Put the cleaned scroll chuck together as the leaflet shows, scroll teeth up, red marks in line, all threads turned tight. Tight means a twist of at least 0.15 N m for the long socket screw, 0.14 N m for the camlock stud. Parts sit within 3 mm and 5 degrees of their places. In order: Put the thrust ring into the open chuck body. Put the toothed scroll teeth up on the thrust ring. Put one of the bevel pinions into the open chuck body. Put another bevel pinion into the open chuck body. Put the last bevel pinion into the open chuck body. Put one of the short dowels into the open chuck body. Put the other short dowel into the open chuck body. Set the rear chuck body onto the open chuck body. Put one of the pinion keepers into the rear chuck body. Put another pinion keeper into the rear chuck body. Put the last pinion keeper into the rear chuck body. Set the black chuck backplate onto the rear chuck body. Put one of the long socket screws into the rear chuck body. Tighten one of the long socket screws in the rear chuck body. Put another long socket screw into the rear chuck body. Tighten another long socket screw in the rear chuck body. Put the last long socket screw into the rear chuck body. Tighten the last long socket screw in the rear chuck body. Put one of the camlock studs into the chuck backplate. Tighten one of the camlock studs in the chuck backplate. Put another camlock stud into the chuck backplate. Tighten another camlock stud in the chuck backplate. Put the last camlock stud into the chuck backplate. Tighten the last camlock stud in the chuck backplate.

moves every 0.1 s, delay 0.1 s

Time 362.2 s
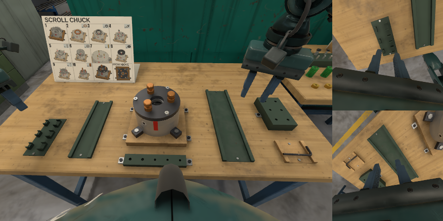C547 R555563322500600500410499543036e615510276 L390578326500600500586500448029e367537256 E502547

hold
hold
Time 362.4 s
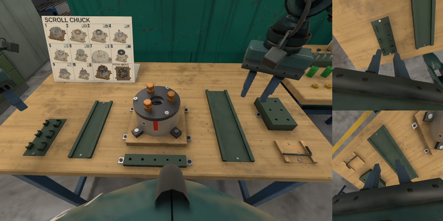C547 R555563322500600500410499543036e615510276 L390578326500600500586500448029e367537256 E502547

done
